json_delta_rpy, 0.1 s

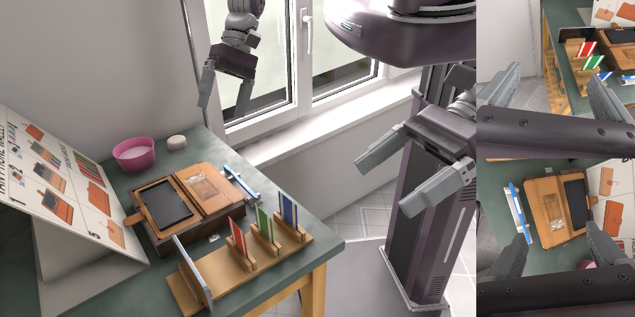R 402 58 199, 35 47 -81, 78 34 53, 82. L 177 357 194, 85 20 -49, 20 -98 -6, 94. Base. Camera 359 706 499, 3 -83 -56, -99 4 -12

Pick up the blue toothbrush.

{"right": {"position": {"x": -1.0, "y": 2.1, "z": -9.3}, "rotation": {"roll": -5.8, "pitch": 1.0, "yaw": 0.9}, "grip": 0.83}}
